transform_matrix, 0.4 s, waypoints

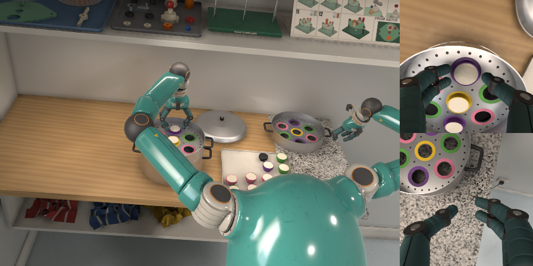R 463 -441 111, 41 -2 -91, -1 -100 2, 26, tips 0 -22 146, 12 21 147, -12 21 147. L 589 224 141, 0 0 -100, -15 -99 0, 47, tips 0 33 145, 12 -31 146, -12 -31 147. Base. Camera -638 556 1097, 75 -26 -61, -26 -96 10
right matrix: 0.910 -0.005 0.415 0.463 0.002 -1.000 -0.017 -0.441 0.415 0.016 -0.910 0.111; gripper: 0.026; thumb: 0.000 -0.022 0.146; index: 0.012 0.021 0.147; middle: -0.012 0.021 0.147
left matrix: 0.989 -0.150 -0.001 0.589 -0.150 -0.989 0.001 0.224 -0.001 -0.001 -1.000 0.141; gripper: 0.047; thumb: 0.000 0.033 0.145; index: 0.012 -0.031 0.146; middle: -0.012 -0.031 0.147
base: 0.000 0.000 0.000

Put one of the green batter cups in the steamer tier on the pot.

left matrix: 0.994 -0.111 -0.001 0.558 -0.111 -0.994 0.000 0.205 -0.001 0.000 -1.000 0.172; gripper: 0.053; thumb: 0.000 0.036 0.145; index: 0.012 -0.035 0.146; middle: -0.012 -0.035 0.147
